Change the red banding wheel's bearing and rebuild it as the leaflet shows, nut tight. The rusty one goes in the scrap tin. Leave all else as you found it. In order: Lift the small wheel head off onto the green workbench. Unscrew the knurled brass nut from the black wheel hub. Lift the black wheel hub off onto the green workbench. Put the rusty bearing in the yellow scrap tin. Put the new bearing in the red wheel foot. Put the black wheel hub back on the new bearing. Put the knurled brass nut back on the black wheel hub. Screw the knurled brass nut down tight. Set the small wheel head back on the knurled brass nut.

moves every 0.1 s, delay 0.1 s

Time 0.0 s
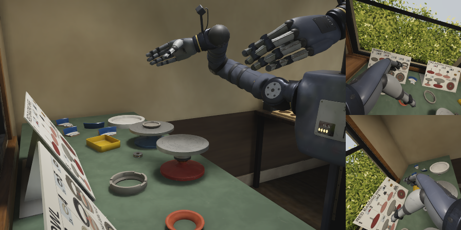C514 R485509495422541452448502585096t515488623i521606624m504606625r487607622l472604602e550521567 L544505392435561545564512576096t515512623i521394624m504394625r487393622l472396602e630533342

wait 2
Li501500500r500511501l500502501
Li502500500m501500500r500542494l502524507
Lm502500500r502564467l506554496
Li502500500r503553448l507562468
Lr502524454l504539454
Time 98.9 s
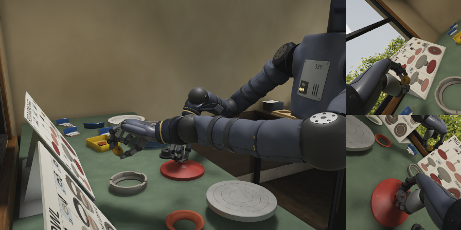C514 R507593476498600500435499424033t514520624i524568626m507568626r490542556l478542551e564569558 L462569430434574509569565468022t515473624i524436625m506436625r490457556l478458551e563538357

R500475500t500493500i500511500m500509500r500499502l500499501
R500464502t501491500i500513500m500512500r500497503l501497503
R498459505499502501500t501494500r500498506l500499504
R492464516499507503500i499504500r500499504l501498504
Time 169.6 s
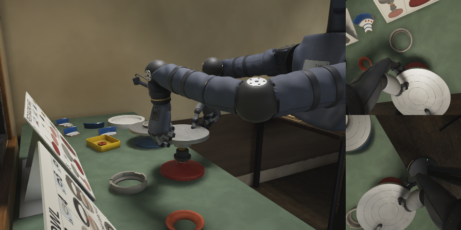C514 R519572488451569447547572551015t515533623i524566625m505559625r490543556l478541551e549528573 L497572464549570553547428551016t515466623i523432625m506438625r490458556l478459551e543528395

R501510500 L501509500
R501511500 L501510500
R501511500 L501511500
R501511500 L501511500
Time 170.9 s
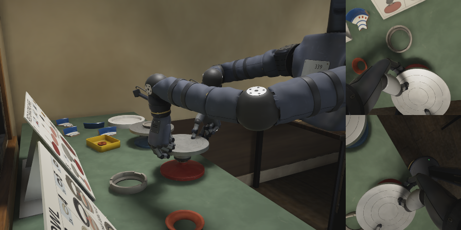C514 R519581488451569447547572551017t515531623i523566625m505560625r490543556l478541551e551532573 L497581463549570553548428551017t515467623i524431625m506438625r490457556l478459551e544532395

R508500508t500498500i500503500m500503500 L492498490t500502500i500497500m500497500
R511498511t500498499i500504500m500503499 L487494485499501502500t500502499i500496500m500497499
R510488510t500488500i500513500m500515499r500498504l500499502 L487480486500502506500t500515500i500488500m500486499r500500503l500500503
R507477507500501499500t501478500i500520500m500526498l500498505 L490466489500504511500t500523501i500480501m500478499r500501503l500501503
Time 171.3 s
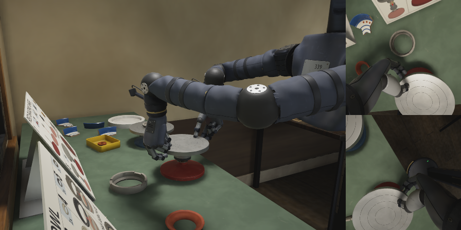C514 R523580491451571448548571552025t514528623i523570625m505565625r490543556l478541551e553532576 L492579459548571551550430551025t514470623i524427625m506433625r490458556l478459551e544531395

R508470506498503496500t501475501i500523501m501528500r500498507l500499504 L488465486499506521500t501525501i500478500m500476500r500501507l501502506
R510468507496506493500i500514500m501516500r500500504 L485473480498508529500i500487500m500486500r500500504l500501504e508487461
R511472508495507491500t500492500i500504500r500500502l501499503 L484480478498509532500t500509500i500498499r500500503l500500503
R511478508495507490500r500500502 L485483479498510533500i500503500r500500502l500500502
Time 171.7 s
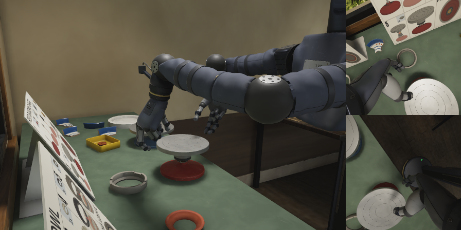C514 R526568495453572448556569546075t515503624i523593625m506592625r490541562l478540556e555526579 L486566452525585546575453546074t515496624i524405625m506409625r490459562l478460557e546525383

R509482507495508490500l501499503 L488487480497509533500r500500502
R508484507494508490500r500500502 L491489482497507533500r500500502
R506485507493507489500r500500502 L496490485496505533500r500500502l501500501
R503485508493505489500l500500501 L500490488494503533500e517510476
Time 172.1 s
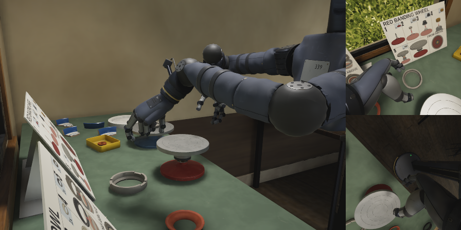C514 R531560498458574447571563533076t515502624i523592625m506592625r490541564l479539559e559523583 L479561443486590540593498537075t515499624i524408625m506409625r490459564l478460558e553526367

R503486509493505490500r500499501 L503489495491499532500e510510488
R504487510493505490500 L505489502489495530500l500500501e502512501
R505489511494505490500 L502487508488492524500
R505491510495504492500 L497486509490490517500
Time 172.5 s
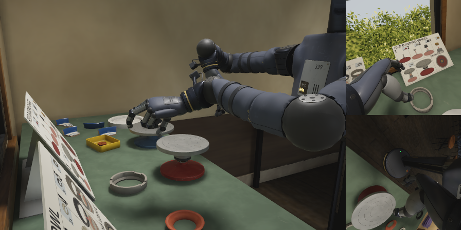C514 R533554502466574443582554521076t515502624i523592625m506592625r490540566l479539560e564521587 L479555441446580527583544535075t515499624i524409625m506409625r490459566l479460559e557530361

R503495505497502496500 L496492506494492510500
L498498502
hold
hold
